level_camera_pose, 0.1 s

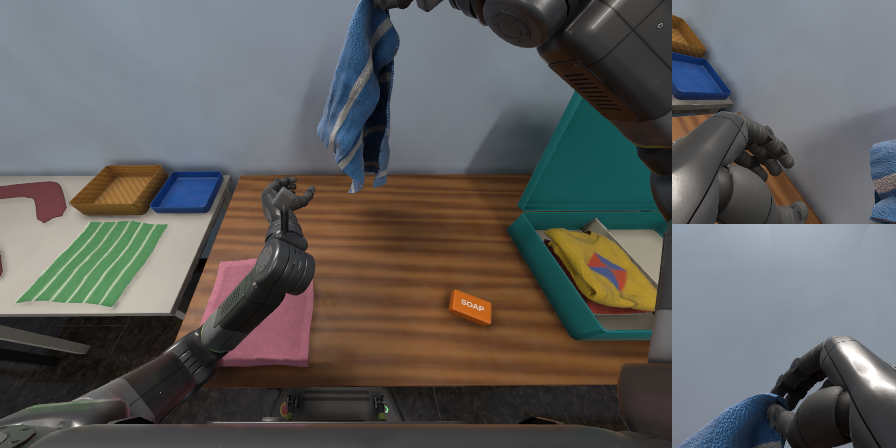R 67 49 472, -38 58 72, -27 -82 51, 2, tips 17 42 122, 21 60 126, 4 58 125, -12 52 122, -28 54 109. L -79 342 377, 45 26 85, 88 0 -47, 33, tips 16 -23 125, 21 -71 125, 4 -71 125, -12 -71 121, -27 -74 110. Base. Head 0 48. Camera 590, 0 78 62, 100 0 0
R517512368462558572473418551002t500500500i500500500m500500500r500500500l500500500 L480586344545526585588500453033t500500500i500500500m500500500r500500500l500500500 B500500500 E500500

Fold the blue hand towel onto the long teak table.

R515512368462557572473418551000t499510496i499489497m500497498 L480585344545526585588500453033l500499500 B499493500
